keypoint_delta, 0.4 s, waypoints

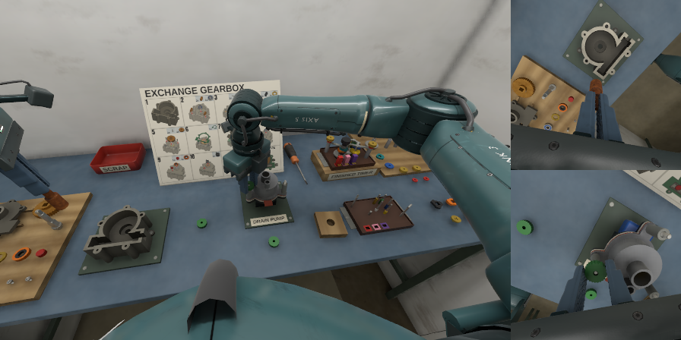R -17 390 340, 0 100 0, 64 0 77, 27. L -378 263 228, 0 100 1, 55 1 -84, 5. Base. Head -9 45. Camera 1364, 0 70 71, 100 0 0

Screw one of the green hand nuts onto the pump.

R499500500513500525487500475 L500499500497501504502501496 B500500500
